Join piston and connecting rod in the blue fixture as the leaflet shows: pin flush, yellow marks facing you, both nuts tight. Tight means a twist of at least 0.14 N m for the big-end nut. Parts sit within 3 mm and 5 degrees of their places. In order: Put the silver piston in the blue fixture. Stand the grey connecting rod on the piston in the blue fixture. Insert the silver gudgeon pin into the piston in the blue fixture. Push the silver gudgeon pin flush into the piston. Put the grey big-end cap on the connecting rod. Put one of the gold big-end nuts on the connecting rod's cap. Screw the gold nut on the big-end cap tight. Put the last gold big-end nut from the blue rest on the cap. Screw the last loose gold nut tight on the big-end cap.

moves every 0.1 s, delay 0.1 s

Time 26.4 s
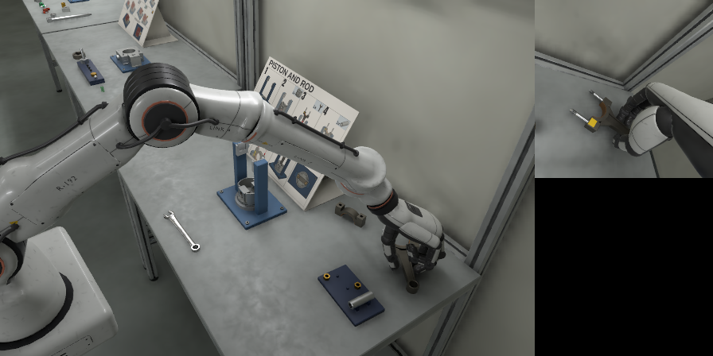C538 R581689413503599487600497497026t521542677i534589679m509589678r486557594l469555585e461574389

Ri500498499m500494500
Rt501506500m500495500
R499501499t501500500m500495500
Rt502513496i499491498m500494497r500500498l501500498
Rt503528489i498485495m499488493r500500496l501501496
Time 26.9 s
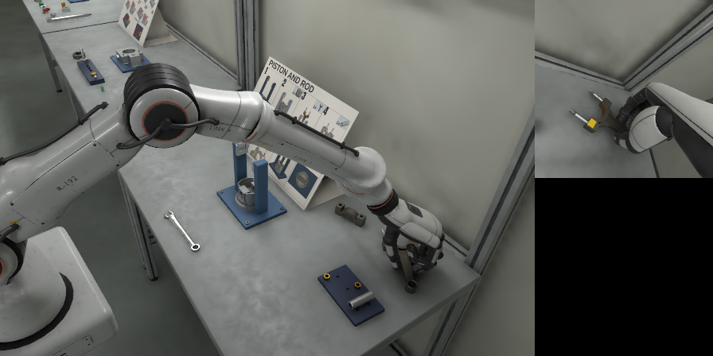C538 R581689413503599487600497497018t521545677i534587678m509584679r486557594l469555585e461574389

Rt505540483i497480493m499483490r500500496
Rr500500496l501501496
Rm499483492r500500496l501501497
Rr500500496l501501497
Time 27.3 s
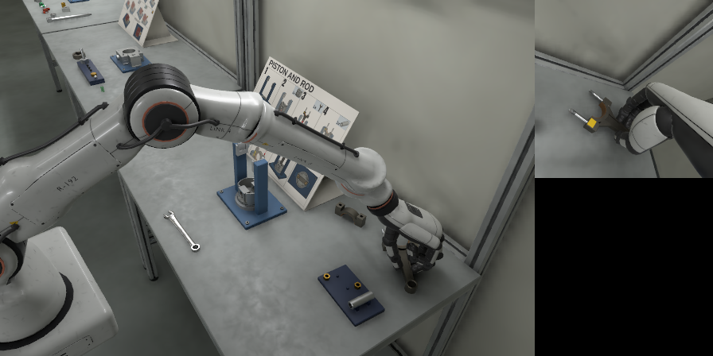C538 R581689413503599487600497497014t521548676i534584678m510583677r486557589l470557580e461574389

Rr500501496l500501497
hold
R499500500500500500500r500501496l500501497
hold
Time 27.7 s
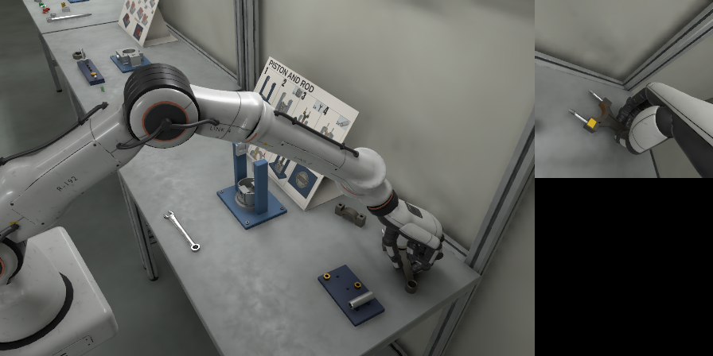C538 R581689413503599488600497497014t521548676i534584678m510583677r486558584l470558576e461574389

Rr499501497l500501497
hold
R499499500r499502498
R499493500
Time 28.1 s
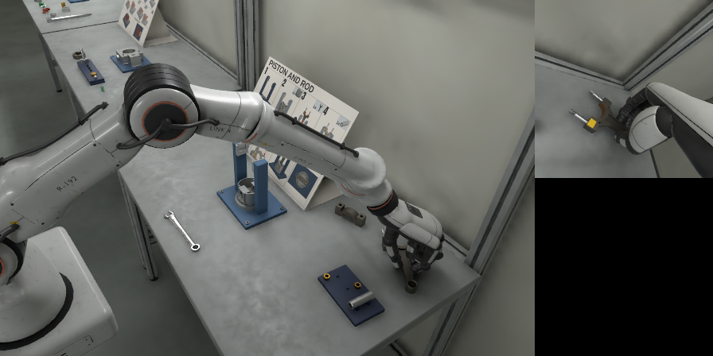C538 R581689413503599488600497497014t521548676i534585678m510583677r486559581l469559573e461574389

R499486500
R499480500r500502499
R498477499502500500500
R495473498505501499500
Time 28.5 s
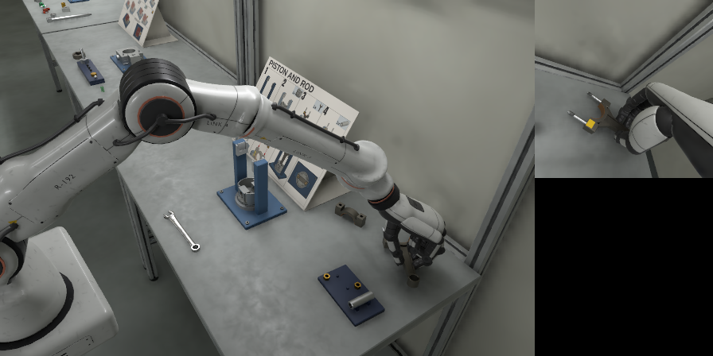C538 R581683413503599488600497497014t521548676i534585678m510583677r486561580l469559573e459570388

R491468497508501499500
R486465502513502498500
R483465507516503497500
R481469513518503497500
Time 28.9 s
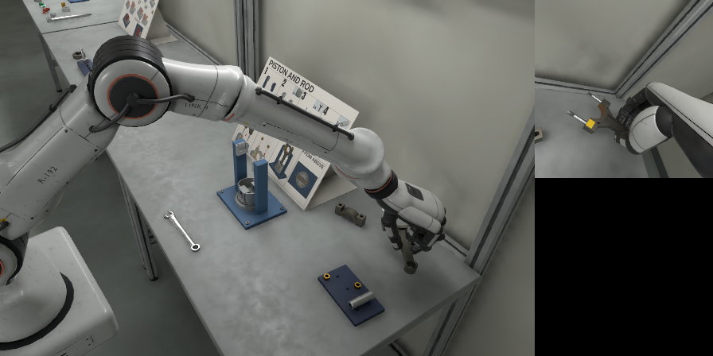C538 R575668416507599508600493493014t521548676i534585678m510583677r486561580l469559573e451559383

R481473516519504497500
R482476518518505497500
R482477519518505497500
R482478519518506496500
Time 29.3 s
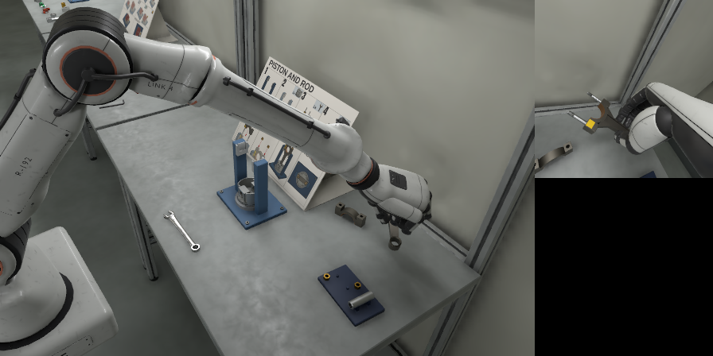C538 R569659424513594531598491485014t521548676i534585678m510583677r486561580l469559573e441550380

R482479518518507496500
R481480519517507496500
R481481518517508496500
R481482516516509496500
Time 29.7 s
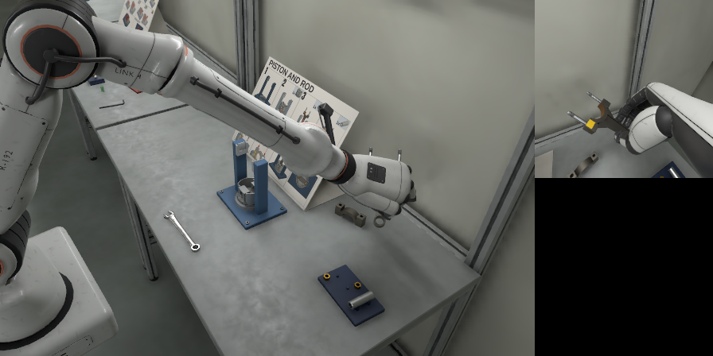C538 R562650432524583551595490471014t521548676i534585678m510583677r486561580l469559573e433544379

R481483514516510497500
R482485510515510497500
R481486507515510497500
R480488504515511497500
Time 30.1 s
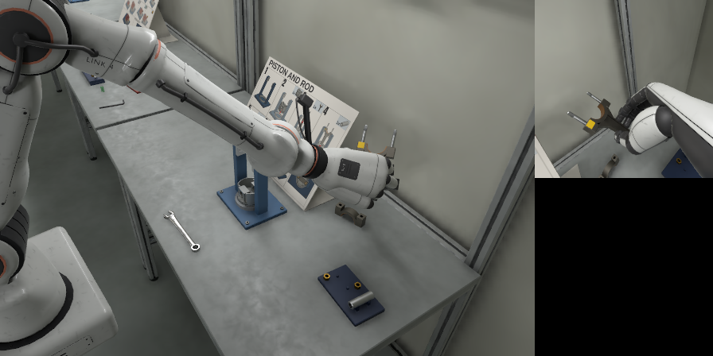C538 R554642437539566564588494452014t521548676i534584678m510583677r486561580l469559573e425540379

R479490503514512497500
R477494501513513497500
R475496498513513497500
R472500496512514497500
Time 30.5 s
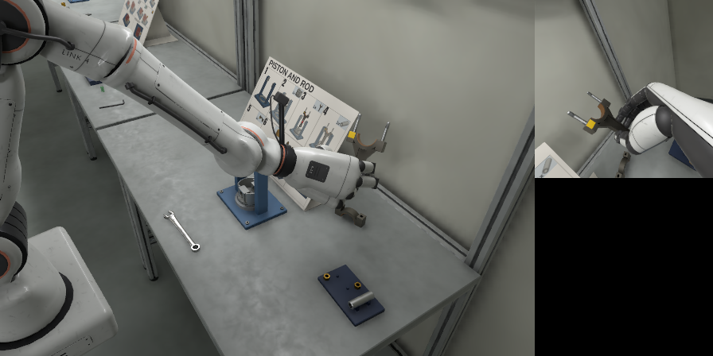C538 R546640437554553566578500437014t521548676i534584678m510583677r486561580l469559573e418538380

R469502496511514497500t506537485i496480492
R463507496510515497500
R458510496509515496500
R452515497507515496500
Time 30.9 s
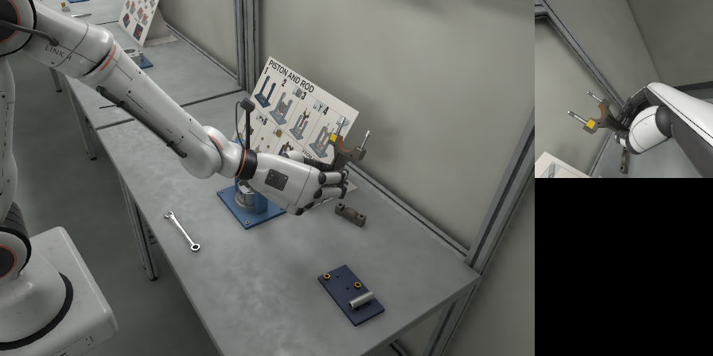C538 R528643434573539556559507419014t521548676i534584678m510583677r486561580l469559573e413537384

R449518499505514496500
R447518503502512495500
R448517508500510493500
R449515514499508492500
